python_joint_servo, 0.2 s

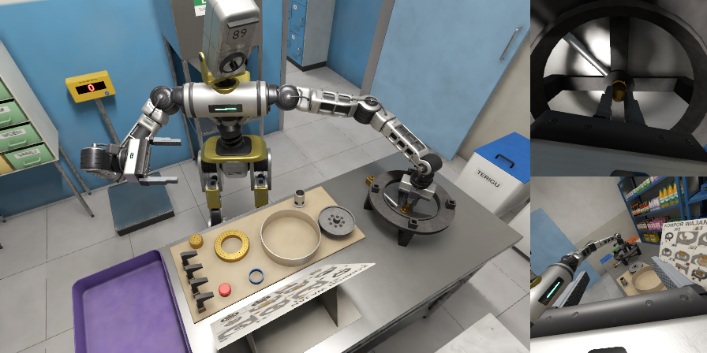R joints 45 36 -10 105 -57 80 -22, 410 -118 402, -6 99 -10, 96 3 -28, 110. L joints 34 83 -46 56 -88 77 118, 323 673 67, 0 0 -100, 53 85 0, 20. Torso joints 470. Base. Camera 1018 111 946, -70 2 -71, 4 100 -1
right.servo_j([0.777, 0.634, -0.170, 1.832, -0.994, 1.393, -0.390])
right.gripper.move(0.110)
left.servo_j([0.588, 1.451, -0.801, 0.978, -1.536, 1.342, 2.059])
left.gripper.move(0.020)
torso.move(0.470)
base.move(0.000, 0.000, 0.000)

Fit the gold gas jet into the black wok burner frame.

left.servo_j([0.574, 1.442, -0.807, 0.971, -1.529, 1.317, 2.056])
left.gripper.move(0.000)
